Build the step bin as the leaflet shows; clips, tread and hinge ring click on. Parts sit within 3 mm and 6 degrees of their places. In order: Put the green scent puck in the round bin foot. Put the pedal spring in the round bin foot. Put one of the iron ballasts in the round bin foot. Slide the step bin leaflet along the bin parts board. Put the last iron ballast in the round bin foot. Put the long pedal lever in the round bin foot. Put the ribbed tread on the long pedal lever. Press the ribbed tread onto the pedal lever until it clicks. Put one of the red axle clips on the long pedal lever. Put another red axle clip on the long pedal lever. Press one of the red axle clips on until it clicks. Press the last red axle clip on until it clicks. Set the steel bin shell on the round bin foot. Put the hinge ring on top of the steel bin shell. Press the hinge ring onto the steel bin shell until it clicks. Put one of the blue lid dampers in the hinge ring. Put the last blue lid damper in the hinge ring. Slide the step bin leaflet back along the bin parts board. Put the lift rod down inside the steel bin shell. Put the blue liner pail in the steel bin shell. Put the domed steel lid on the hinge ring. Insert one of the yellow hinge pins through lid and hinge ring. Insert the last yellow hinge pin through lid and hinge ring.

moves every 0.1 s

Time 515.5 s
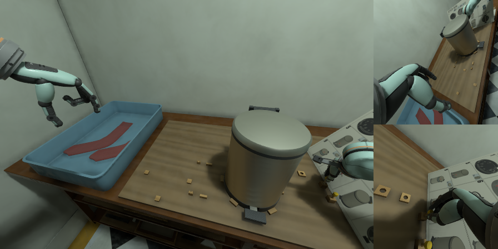C535 R619614325500600500572500570003t513531604i520549605m505544605e623550238 L438536315500600500428500430041t513497604i513424606m505463562e375519249

R500473499502500506500
R500473498503500511500
R499472497504501515500
R495474498505501517500
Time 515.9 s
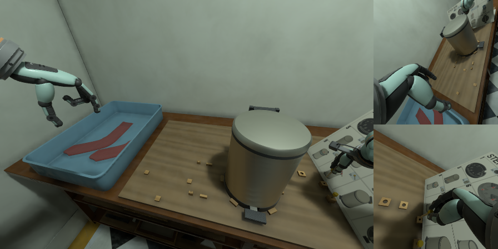C535 R618603325484599505571508570003t513531604i520549605m505544605e625545233 L438536315500600500428500430041t513497604i513424606m505463562e375519249

R489480500506501517500
R486483504506501517500
R486480507505501517500
R486477509505501518500
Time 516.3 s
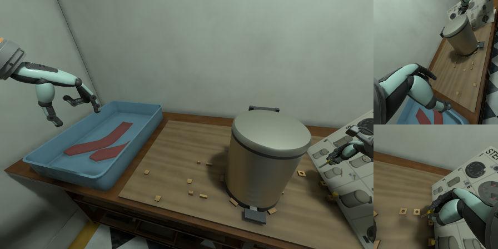C535 R613596326463592512569519570003t513531604i520549605m505544605e626544231 L438536315500600500428500430041t513497604i513424606m505463562e375519250

R486475511506501518500
R487474511506501517500t502507498
R487474511506500517500t502509497i499493497
R487474512506500518500m500499499
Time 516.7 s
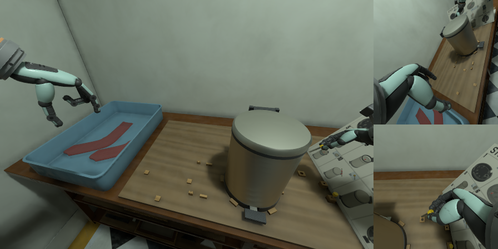C535 R605583333437575521562532571003t513532604i520550605m505544605e626544232 L438536315500600500428500430041t513497604i513424606m505463562e375519249

R488474512505501518500t501510496i498492497
R487474512505501517500m500498499
R487474512506501517500t501510497
R488475512506501517500
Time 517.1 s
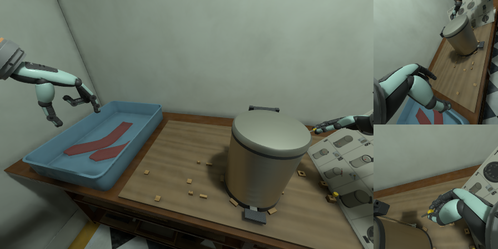C535 R599571339420554527553542574002t513532604i520550605m505544604e625545234 L438536315500600500428500430041t513497604i513424606m505463562e375519249

R489476511506501517500
R491480510506501518500e497506508
R493486509506501518500
R490492507506501517500
